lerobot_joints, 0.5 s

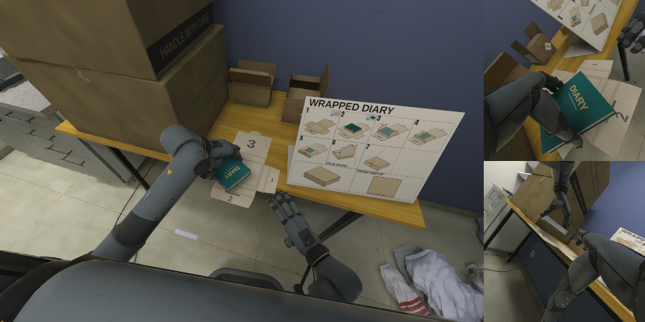R joints -43 34 -36 132 14 0 -13, 335 -77 742, 53 38 -76, 61 45 65, 96, tips 18 -37 107, 32 129 106, 6 131 107, -20 130 104. L joints 1 26 -22 132 28 -80 -1, 470 120 818, 4 -1 -100, -77 64 -4, 96, tips 17 15 121, 29 -105 124, 6 -103 125, -18 -103 122. Torso joints 584. Base. Head 9 53. Camera 123 11 1330, 59 9 -80, 15 -99 0
{"right_j1.pos": -42.9, "right_j2.pos": 34.2, "right_j3.pos": -35.9, "right_j4.pos": 131.6, "right_j5.pos": 13.9, "right_j6.pos": 0.4, "right_j7.pos": -13.4, "right_grip.pos": 100, "right_thumb_x.pos": 17.6, "right_thumb_y.pos": -36.8, "right_thumb_z.pos": 106.7, "right_index_x.pos": 31.8, "right_index_y.pos": 129.4, "right_index_z.pos": 105.9, "right_middle_x.pos": 5.6, "right_middle_y.pos": 131.4, "right_middle_z.pos": 107.2, "right_ring_x.pos": -20.5, "right_ring_y.pos": 130.4, "right_ring_z.pos": 104.4, "left_j1.pos": 1.2, "left_j2.pos": 25.9, "left_j3.pos": -22.3, "left_j4.pos": 132.0, "left_j5.pos": 27.8, "left_j6.pos": -80.1, "left_j7.pos": -1.1, "left_grip.pos": 100, "left_thumb_x.pos": 16.9, "left_thumb_y.pos": 14.7, "left_thumb_z.pos": 121.0, "left_index_x.pos": 28.9, "left_index_y.pos": -104.6, "left_index_z.pos": 123.6, "left_middle_x.pos": 5.6, "left_middle_y.pos": -103.0, "left_middle_z.pos": 125.1, "left_ring_x.pos": -17.6, "left_ring_y.pos": -103.2, "left_ring_z.pos": 122.3, "t1.pos": 583.6, "forward.pos": 0.0, "left.pos": 0.0, "turn_left.pos": 0.0, "pan.pos": 8.6, "tilt.pos": 53.3}

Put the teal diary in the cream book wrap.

{"right_j1.pos": -42.9, "right_j2.pos": 34.1, "right_j3.pos": -35.9, "right_j4.pos": 131.7, "right_j5.pos": 13.8, "right_j6.pos": 0.1, "right_j7.pos": -13.6, "right_grip.pos": 100, "right_thumb_x.pos": 17.3, "right_thumb_y.pos": -37.6, "right_thumb_z.pos": 106.0, "right_index_x.pos": 31.8, "right_index_y.pos": 129.4, "right_index_z.pos": 105.9, "right_middle_x.pos": 5.6, "right_middle_y.pos": 130.9, "right_middle_z.pos": 106.9, "right_ring_x.pos": -20.9, "right_ring_y.pos": 130.4, "right_ring_z.pos": 104.3, "left_j1.pos": 9.8, "left_j2.pos": 13.6, "left_j3.pos": -37.1, "left_j4.pos": 120.3, "left_j5.pos": -5.0, "left_j6.pos": -88.6, "left_j7.pos": 26.9, "left_grip.pos": 91, "left_thumb_x.pos": 15.5, "left_thumb_y.pos": -6.3, "left_thumb_z.pos": 124.0, "left_index_x.pos": 28.9, "left_index_y.pos": -84.6, "left_index_z.pos": 127.6, "left_middle_x.pos": 3.6, "left_middle_y.pos": -86.0, "left_middle_z.pos": 125.1, "left_ring_x.pos": -16.6, "left_ring_y.pos": -96.1, "left_ring_z.pos": 124.2, "t1.pos": 583.8, "forward.pos": -0.1, "left.pos": 0.0, "turn_left.pos": 0.0, "pan.pos": 8.6, "tilt.pos": 53.3}
